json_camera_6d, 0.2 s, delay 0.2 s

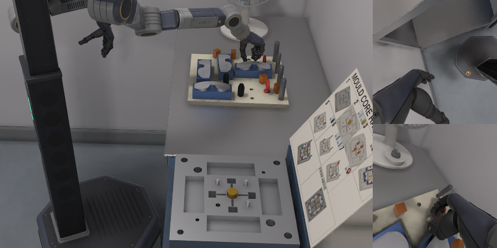R 246 -256 1995, -1 79 62, 88 -28 37, 25, tips 15 27 124, 24 67 126, 6 67 125, -10 40 66, -21 40 59. L -367 -299 2033, -68 65 34, -64 -30 -70, 96, tips 15 12 123, 21 -106 124, 4 -106 125, -13 -107 122, -28 -104 102. Base. Camera 1087, 1 -79 -62
{"right": {"position": [0.246, -0.256, 1.995], "rotation": [-0.469, -0.545, 0.694, 0.883, -0.284, 0.373], "gripper": 0.025, "thumb": [0.015, 0.027, 0.124], "index": [0.024, 0.067, 0.126], "middle": [0.006, 0.067, 0.125], "ring": [-0.010, 0.040, 0.066], "little": [-0.021, 0.040, 0.059]}, "left": {"position": [-0.367, -0.299, 2.033], "rotation": [0.357, 0.698, -0.621, -0.645, -0.297, -0.704], "gripper": 0.096, "thumb": [0.015, 0.012, 0.123], "index": [0.021, -0.106, 0.124], "middle": [0.004, -0.106, 0.125], "ring": [-0.013, -0.107, 0.122], "little": [-0.028, -0.104, 0.102]}, "base": [0.000, 0.000, 0.000]}

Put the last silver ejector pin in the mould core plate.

{"right": {"position": [0.246, -0.245, 2.004], "rotation": [-0.469, -0.546, 0.694, 0.883, -0.285, 0.373], "gripper": 0.025, "thumb": [0.015, 0.027, 0.124], "index": [0.023, 0.067, 0.126], "middle": [0.006, 0.068, 0.125], "ring": [-0.010, 0.040, 0.066], "little": [-0.021, 0.040, 0.059]}, "left": {"position": [-0.367, -0.299, 2.033], "rotation": [0.357, 0.699, -0.620, -0.645, -0.296, -0.705], "gripper": 0.096, "thumb": [0.015, 0.012, 0.123], "index": [0.021, -0.106, 0.124], "middle": [0.004, -0.106, 0.125], "ring": [-0.013, -0.107, 0.122], "little": [-0.028, -0.104, 0.102]}, "base": [0.000, 0.000, 0.000]}
